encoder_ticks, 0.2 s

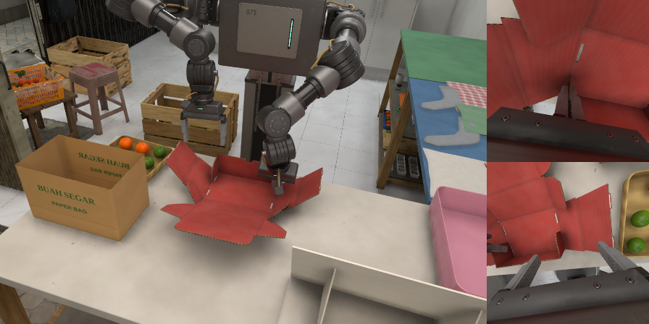R joints 106 19 -117 116 -60 -3 6, 484 -122 915, 13 8 -99, -3 -100 -9, 110. L joints 91 1 -130 63 -67 40 -31, 510 122 807, -42 2 -91, -5 -100 0, 3. Torso joints 718. Base. Camera 1446 167 1533, -81 -14 -57, -21 98 6
3259,2265,721,3363,1362,2018,2120,110,3082,2054,568,2769,1291,2503,1697,3,718,0,0,2048

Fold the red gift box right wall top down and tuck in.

3258,2356,709,3471,1383,1881,2109,110,3074,2054,570,2769,1297,2493,1703,3,718,0,0,2048
